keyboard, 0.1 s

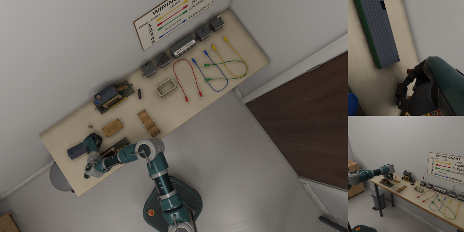R -418 1261 11, 24 84 49, -80 -12 59, 12, tips 14 29 125, 15 68 125, 6 43 74, -10 40 66, -22 39 60. Base. Camera 1277, 0 99 10, 100 0 0

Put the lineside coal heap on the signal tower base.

> x12 thumb 1 4 -1 index 0 -4 -1 middle 0 0 -3 ring 0 0 -2 little 0 0 -2
